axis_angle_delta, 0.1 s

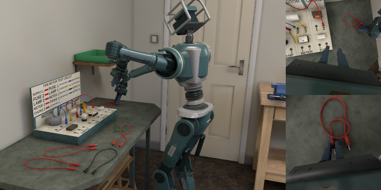R 627 -44 21, 18 38 -91, 91 -42 1, 13. L 458 181 231, 43 -5 -90, -13 -99 0, 26. Base. Camera -756 1700 701, 53 -81 -27, -83 -55 1

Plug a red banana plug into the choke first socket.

right position: -2.5 -0.3 0.9; rotation: -0.09 0.08 -0.99 9.7; gripper: 0.9
left position: 0.0 0.0 0.0
base: 0.0 0.0 0.0
